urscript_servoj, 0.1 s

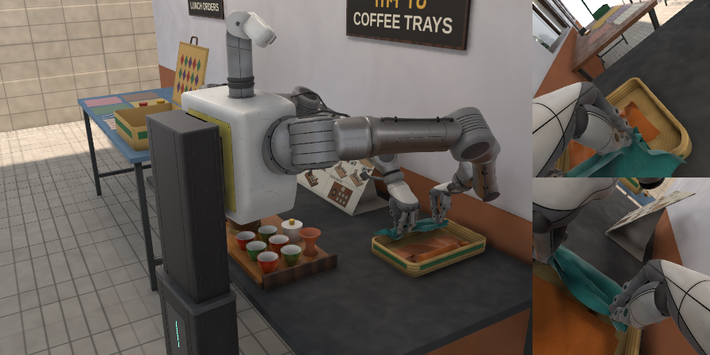R joints 84 35 -125 60 -1 37 80, 714 -94 75, 1 0 -100, 11 99 0, 0, tips 18 46 135, 26 53 135, 7 55 136, -11 47 60. L joints 77 30 -101 77 -54 32 119, 558 -74 75, 0 0 -100, 12 99 0, 0, tips 17 -41 135, 25 -54 135, 4 -51 134, -11 -47 60. Torso joints 784. Base. Camera -575 -1086 828, 50 79 -36, 83 -55 -4
servoj([1.4615, 0.6142, -2.1842, 1.0405, -0.0095, 0.6447, 1.3890]) # right
rq_move(255) # right
set_thumb([0.018, 0.046, 0.135]) # right
set_index([0.026, 0.053, 0.135]) # right
set_middle([0.007, 0.055, 0.136]) # right
set_ring([-0.011, 0.047, 0.060]) # right
servoj([1.3524, 0.5202, -1.7558, 1.3369, -0.9367, 0.5633, 2.0755]) # left
rq_move(255) # left
set_thumb([0.017, -0.041, 0.135]) # left
set_index([0.025, -0.054, 0.135]) # left
set_middle([0.004, -0.051, 0.134]) # left
set_ring([-0.011, -0.047, 0.060]) # left
set_torso([0.784])
set_base([0.000, 0.000, 0.0000])

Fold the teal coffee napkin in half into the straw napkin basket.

servoj([1.4598, 0.6200, -2.1832, 1.0431, -0.0108, 0.6459, 1.3854]) # right
set_thumb([0.020, 0.064, 0.127]) # right
set_index([0.023, 0.044, 0.131]) # right
set_middle([0.006, 0.044, 0.131]) # right
set_ring([-0.011, 0.046, 0.061]) # right
servoj([1.3534, 0.5123, -1.7577, 1.3322, -0.9372, 0.5607, 2.0795]) # left
set_thumb([0.020, -0.067, 0.125]) # left
set_index([0.022, -0.043, 0.131]) # left
set_middle([0.005, -0.043, 0.130]) # left
set_base([0.000, 0.000, -0.0005])
